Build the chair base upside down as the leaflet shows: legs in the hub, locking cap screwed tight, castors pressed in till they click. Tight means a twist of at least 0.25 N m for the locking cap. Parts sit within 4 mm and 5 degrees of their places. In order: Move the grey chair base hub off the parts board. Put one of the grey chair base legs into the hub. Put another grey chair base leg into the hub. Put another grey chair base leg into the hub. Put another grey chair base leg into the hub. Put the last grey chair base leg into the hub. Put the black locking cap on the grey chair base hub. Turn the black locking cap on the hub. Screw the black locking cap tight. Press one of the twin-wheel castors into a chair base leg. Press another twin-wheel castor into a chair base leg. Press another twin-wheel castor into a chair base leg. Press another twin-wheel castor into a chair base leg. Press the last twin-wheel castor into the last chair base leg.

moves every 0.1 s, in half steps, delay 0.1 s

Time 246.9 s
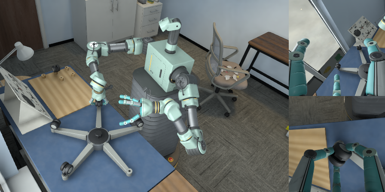C542 R459772534495594534512534407042t500483645i531516646m469517646e446703581 L499701451400508495496504600142t500582647i571459647m429459647e602747437

Rt500475500i508505500m491506500
Rt500490500i502502500m498502500
Rt500499500i497499500m503499500
R501494504t500502501i496498500m505497500
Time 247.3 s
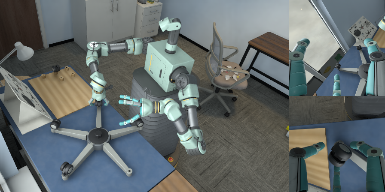C542 R459772534495594534512534407076t500456646i540523646m459524646e446703581 L499701451400508495496504600142t500582647i571459647m429459647e602747437

R501490504
R500480500
R501468494
R502452490
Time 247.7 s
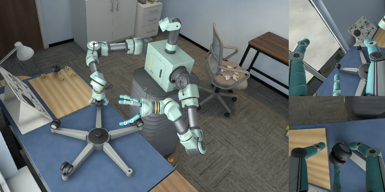C542 R459771534495594534512534407069t500458647i537521646m463521646e445702581 L499701451400508495496504600142t500582647i571459647m429459647e602747437

R503440488
R502438490
R501444494
R502460499
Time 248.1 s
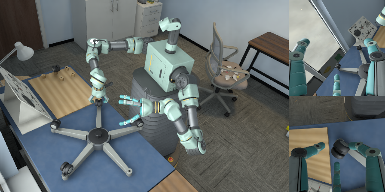C542 R459764532495594534512534407068t500458647i537521646m463521646e446696579 L499701451400508495496504600142t500582647i571459647m429459647e602747437

hold
hold
hold
hold
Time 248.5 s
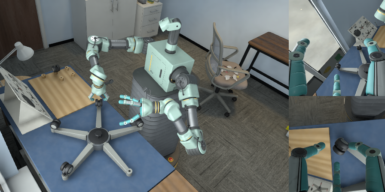C542 R459759531495594534512534407068t500458647i537521646m463521646e447692579 L499701451400508495496504600142t500582647i571459647m429459647e602747437

R483496521493514504500
R462496538486528509500e481512561
R441496560478544515500
R427496573471554518500
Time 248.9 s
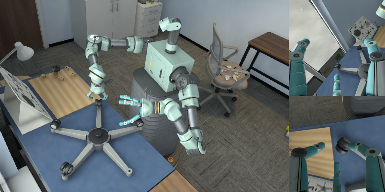C542 R456759534496595531504531405068t500458647i537521646m463521646e445692582 L499701451400508495496504600142t500582647i571459647m429459647e602747437

R419496580468562521500
R418496583466566521500
R417494583466566523500
R417494583466566523500
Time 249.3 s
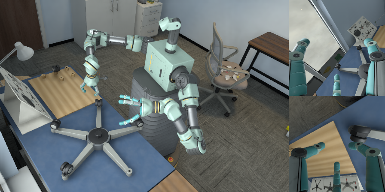C542 R443759545493598516470514405068t500458647i537521646m463521646e442693602 L499701452400508495496504600142t500582647i571459647m429459647e602747437

R416494585466566523500e512524630
R416496585468566523500
R416496585468566523500
R416494585468566523500
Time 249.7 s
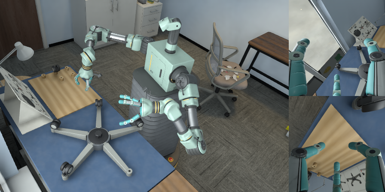C542 R430758557484599502439492421068t500458647i537521646m463521646e443696624 L499701451400508495496504600142t500582647i571459647m429459647e602747437

R414494584468568521500
R414494584473568520500
R410494585477570519500
R410494585484572517500
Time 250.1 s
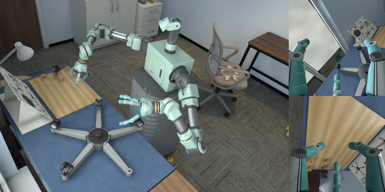C542 R416758570473596494417474451068t500458647i537521646m463521646e448699640 L499701452400508495496504600142t500582647i571459647m429459647e602747437

R407496587489574514500
R405496586493576511500
R405496588496578507500
R405494586497578505500
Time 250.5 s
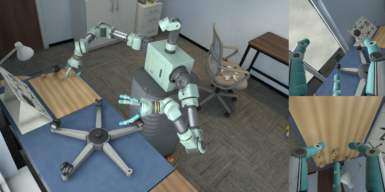C542 R401758583465594501407466489068t500458647i537521646m463521646e450700647 L499701452400508495496504600142t500582647i571459647m429459647e602747437

R405492586497578505500
R405492586499578506500
R403494588499578506500
R403494586499576506500
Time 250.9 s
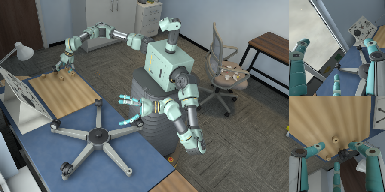C542 R386757597466593514411464528068t500458647i537521646m463521646e450699645 L499701452400508495496504600142t500582647i571459647m429459647e602747437

R406494585499576506500
R411498582499572504500
R431514564499556504500
R457532541499536504500
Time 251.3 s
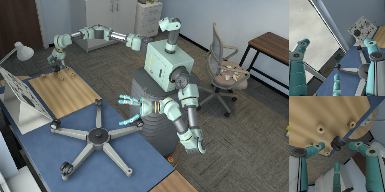C542 R371757610473593525430463561068t500458647i537521646m463521646e446699636 L499701452400508495496504600142t500582647i571459647m429459647e602747437

R480534522
R493522511501508502500
hold
R502500500
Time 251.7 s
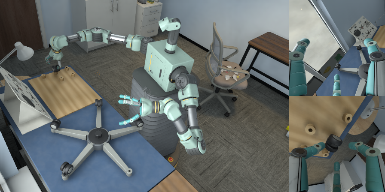C542 R367762614475593528438462569068t500458647i537521646m463521646e444702630 L499701452400508495496504600142t500582647i571459647m429459647e602747437

hold
hold
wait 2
R506496499
R507496497
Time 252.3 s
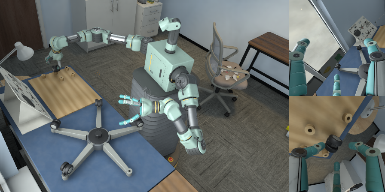C542 R367762614475592529438462569068t500458647i537521646m463521646e444702630 L499701452400508495496504600142t500582647i571459647m429459647e602747437

hold
hold
hold
R504516501
R503534503498500500500
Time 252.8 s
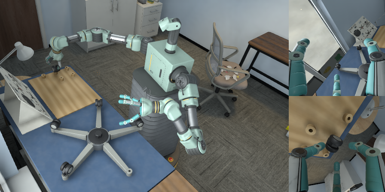C542 R367762614475592529438462569068t500458647i537521646m463521646e444702630 L499701452400508495496504600142t500582647i571459647m429459647e602747437

R503552503
R503558503
R503552503500500502500
R504544501
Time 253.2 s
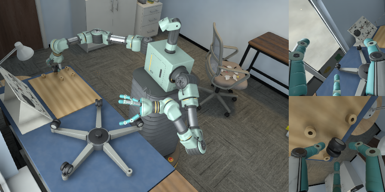C542 R367768614475593528438462569068t500458647i537521646m463521646e444705630 L499701452400508495496504600142t500582647i571459647m429459647e602747437

R504526501
hold
R502502500
hold
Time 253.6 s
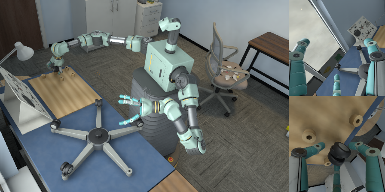C542 R367774614475592528439462569068t500458647i537521646m463521646e445708630 L499701452400508495496504600142t500582647i571459647m429459647e602747437

hold
hold
Rt500505500i496498500m504498500
hold
Rt500505500i496498500m504498500
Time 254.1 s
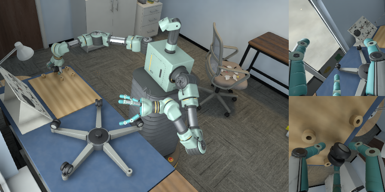C542 R367774614474592528439462569065t500460647i535520646m465520646e444708629 L499701452400508495496504600142t500582647i571459647m429459647e602747437

Rt500505500i496498500m504498500
Rt500505500i496498500m504498500
Rt500505500i496498500m504498500
Rt500505500i496498500m504498500
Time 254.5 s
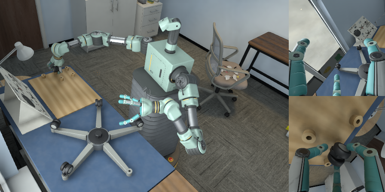C542 R367774614474592528439462569054t500466647i531518646m469518646e444708629 L499701452400508495496504600142t500582647i571459647m429459647e602747437

Rt500505500i499499500m500500501
Rt500505500i501500500m499500500
Rt500505500
Rt500505500
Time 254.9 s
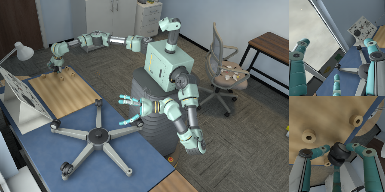C542 R367774614474592528439462569049t500473647i530517647m469518647e444708629 L499701452400508495496504600142t500582647i571459647m429459647e602747437

Rt500505500
Rt500501500i499500500m501499500
Rt500509496i485492495m515492495
Rt500519491i473485488m527485488
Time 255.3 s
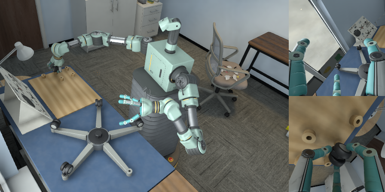C542 R367774614474592528438462569046t500477647i530517647m469517647e444708629 L499701452400508495496504600142t500582647i571459647m429459647e602747437

Rt500527485i465480480m535480480
Rt500525486i466482481m534482481
hold
hold
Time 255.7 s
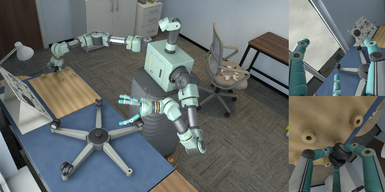C542 R367775614474593528438462569039t500480645i528515646m472515646e444708629 L499701452400508495496504600142t500582647i571459647m429459647e602747437

Rt500523487
R504492501
R504474501
R505452497500498500500
R512432484500488500500
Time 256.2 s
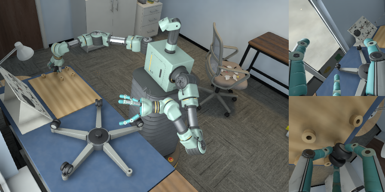C542 R367774614475592528438462569039t500480645i528515646m472515646e445708630 L499701452400508495496504600142t500582647i571459647m429459647e602747437

R525424465500476498500e504458519
R542438436499458498500
R556458413499442496500
R565478398499432496500
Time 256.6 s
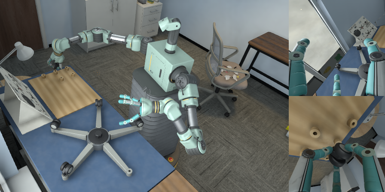C542 R369764610472593525431462562039t500480645i528515646m472515646e445703633 L499701452400508495496504600142t500582647i571459647m429459647e602747437

R567486391499426494500
R570490389499424494500
R570492389499424494500
R570492389499424494500
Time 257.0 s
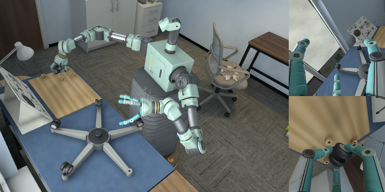C542 R379761593467593514412464533039t500480645i528515646m472515646e446701637 L499701452400508495496504600142t500582647i571459647m429459647e602747437

R570492389497424495500
R568492387497424495500
R568492387497422495500
R568492387497422493500
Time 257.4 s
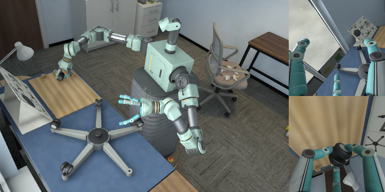C542 R389761576467594500406467495039t500480645i528515646m472515646e446702636 L499701452400508495496504600142t500582647i571459647m429459647e602747437

R568492389499424494500
R568492389499424496500
R568492389499424496500
R566490388497424495500t500522488m534483481
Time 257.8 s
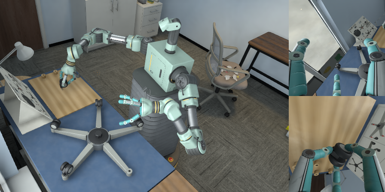C542 R400760558473595487415470457039t500480645i528515646m472515646e444704630 L499701452400508495496504600142t500582647i571459647m429459647e602747437

R566490388497424495500
R566492388497424495500
R565492392499426496500
R556492404499434496500
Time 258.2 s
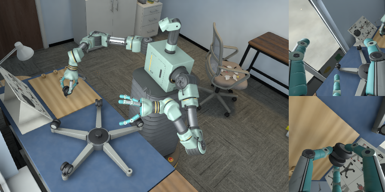C542 R410759540483596477438471427039t500480645i528515646m472515646e442705620 L499701452400508495496504600142t500582647i571459647m429459647e602747437

R547492423499446496500
R530494450499464498500
hold
R508496492i466483481
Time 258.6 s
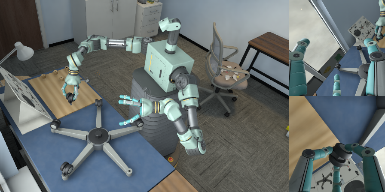C542 R418759526493596473463472411039t500480645i528515646m472515646e442707610 L499701451400508495496504600142t500582647i571459647m429459647e602747437

hold
hold
hold
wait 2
R501498504
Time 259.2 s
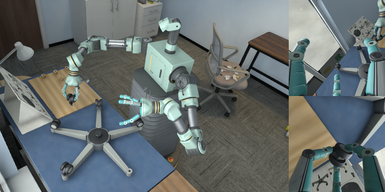C542 R419759525494596472466472410039t500480645i528515646m472515646e442707609 L499701451400508495496504600142t500582647i571459647m429459647e602747437

R499498504
hold
hold
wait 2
B500500502
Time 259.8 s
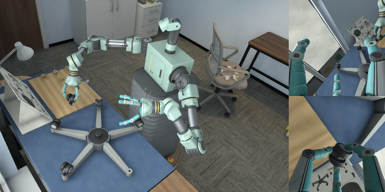C542 R418759525494596472466472410039t500480645i528515646m472515646e442707609 L499701451400508495496504600142t500582647i571459647m429459647e602747437

B500500510
Rt500522489i465484480 B501500521
B502500532
B502499541
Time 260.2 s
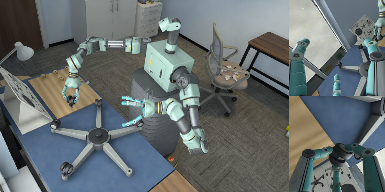C542 R420759519495596472470472409039t500480645i527516646m472515646e440707605 L503701449401508491491504600142t500582647i571459647m429459647e606747438

B502499551
B503499560
B504500567
Rt500521489i466483480m535483480 B504500572
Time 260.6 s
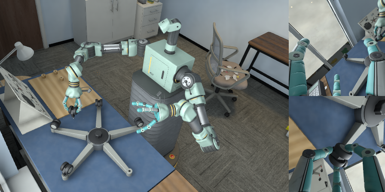C542 R428759495500596472485472405039t500480645i527516646m472515646e435707586 L522701439403508476476504597142t500582647i571459647m429459647e623747444

B504499577
B504499580
B504499582
B503500581
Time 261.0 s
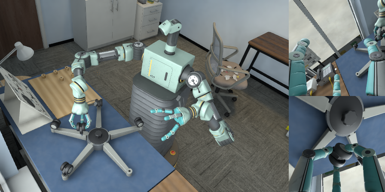C542 R446759464506596472507472404039t500480645i527516646m472515646e433707554 L550701431411508454454504589142t500582647i571459647m429459647e647747458

B503500580
B504499576
B504499572
B503499565
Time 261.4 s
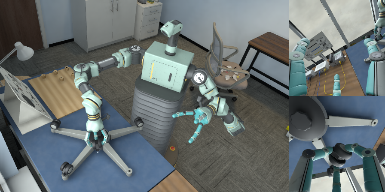C542 R472759438512596475529472408039t500480645i527516646m472515646e438707522 L581701430424507435435504576142t500582647i571459647m429459647e669747479

B503500558
B502500549
Rm536484480 B502500540
B501499530
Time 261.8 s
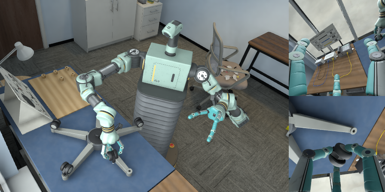C542 R493759423516596477543472414039t500480645i527516646m472515646e446707499 L602701433436508424424504565142t500582647i571459647m429459647e682747497

B501499519
hold
hold
hold
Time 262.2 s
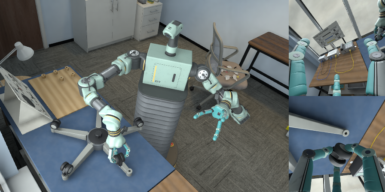C542 R499759420517596478547472416039t500480645i528515646m472516646e450707492 L607701434440508421421504561142t500582647i571459647m429459647e685747504

hold
hold
R519496498496490499500
R539496493494480499500
R564502489490466500500
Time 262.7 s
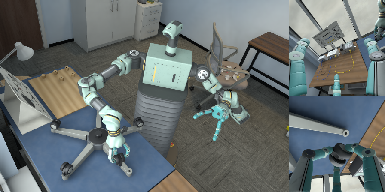C542 R500759420518596477549471417039t500480645i528515646m472516646e450707492 L607701434439508421421504561142t500582647i571459647m429459647e685747504

R576510485488460499500
R562524488488468499500
R541536493492480498500
R517532498
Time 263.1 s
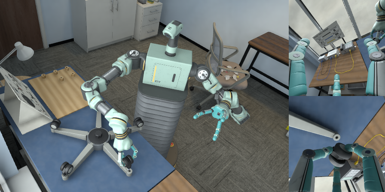C542 R511761417523594476563467429039t500480645i528515646m472516646e455710488 L607701434439508421421504561142t500582647i571459647m429459647e685747504

R506518501498496500500
hold
hold
hold
R499498506
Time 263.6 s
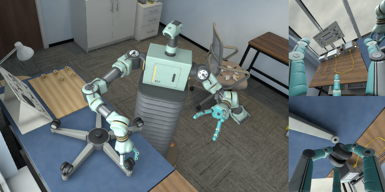C542 R512765417524594476565466432039t500480645i528515646m472516646e456714488 L607701434439508421421504561142t500582647i571459647m429459647e685747504

R496502507
R495504511
R495506513
R494506515
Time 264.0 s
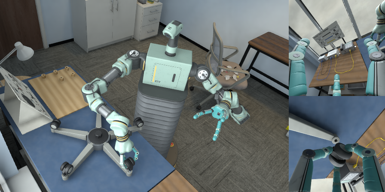C542 R512766418524594476565466432039t500480645i528515646m472516646e456714488 L607701434439508421421504561142t500582647i571459647m429459647e685747504

R494508515
R494508515
R497510512
R498510508
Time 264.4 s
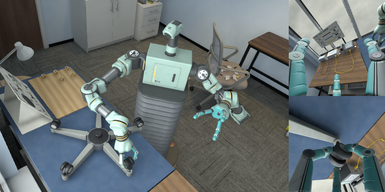C542 R511767420523594475565466432039t500480645i528515646m472516646e454715490 L607701434439508421421504561142t500582647i571459647m429459647e685747504

R499512504
R499512504
R500512502
R500512502t500520490i465484480
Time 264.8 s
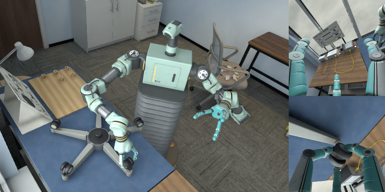C542 R511769420524594476564466432039t500480645i528515646m472516646e454716490 L607701434439508421421504561142t500582647i571459647m429459647e685747504

R500514502
R499514504
R499512504
R499512504
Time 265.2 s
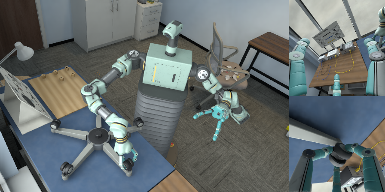C542 R511772420524594476565466432039t500480645i527515646m472516646e454718490 L607701434439508421421504561142t500582647i571459647m429459647e685747504

R498512501
R498514501
R500514502
R500516502
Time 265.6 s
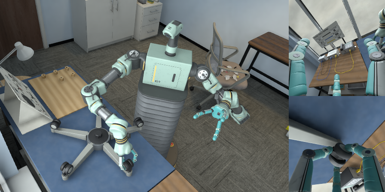C542 R511774420524594475564466432039t500480645i527515646m472515646e454719491 L607701435439507421421504561142t500582647i571459647m429459647e685747504

R500520502500500500500
R500524502
R500528502
R500532500t500523487i467482482m533482482
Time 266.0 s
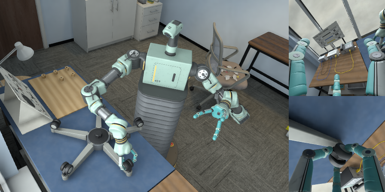C542 R511774420524593474564464432039t500480645i527515645m472515645e454720491 L607701435439507421421504561142t500582647i571459647m429459647e685747504

R500534500
R500498500502500500500
hold
hold
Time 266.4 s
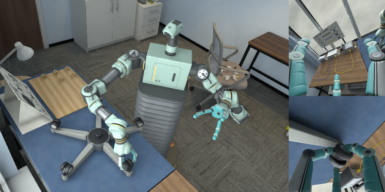C542 R511775420525593474564464432038t500481644i528515645m472515645e454721491 L607701435439507421421504561142t500582647i571459647m429459647e685747504

hold
hold
hold
R502494500501500502500
